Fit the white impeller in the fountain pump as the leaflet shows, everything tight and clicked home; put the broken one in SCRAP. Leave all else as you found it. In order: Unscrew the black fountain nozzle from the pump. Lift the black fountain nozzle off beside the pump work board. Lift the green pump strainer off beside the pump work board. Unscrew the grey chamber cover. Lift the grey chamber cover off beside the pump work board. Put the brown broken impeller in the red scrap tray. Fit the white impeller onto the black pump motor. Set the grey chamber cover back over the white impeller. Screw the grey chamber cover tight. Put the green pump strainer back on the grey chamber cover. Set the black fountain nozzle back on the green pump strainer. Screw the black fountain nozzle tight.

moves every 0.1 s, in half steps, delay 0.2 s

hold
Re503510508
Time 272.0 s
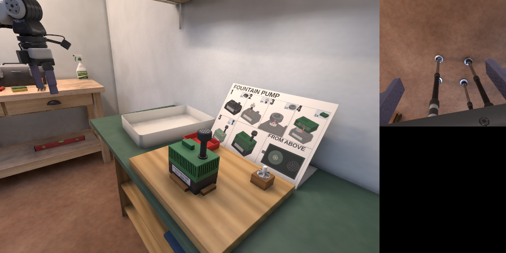C523 R383532403500600502580501441110e296498401

Re508524518
Re509526520
hold
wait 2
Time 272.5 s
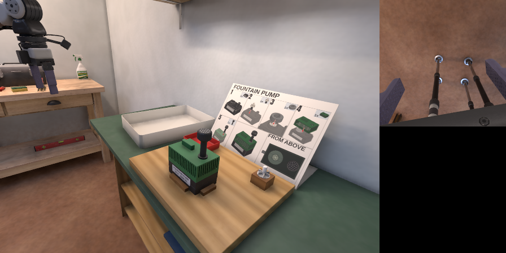C523 R383532403500600502580501441110e297502403

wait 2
B502499500
B512493500
B525485500
B536478500
B539477499
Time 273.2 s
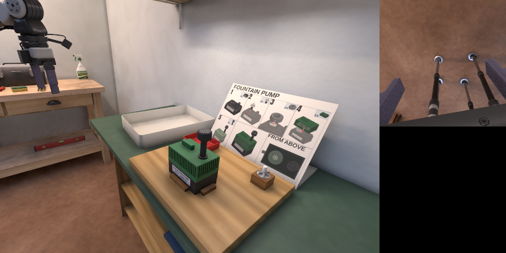C523 R385532403500600502580501441110e299502404

B532481499
B518489500
hold
hold
hold
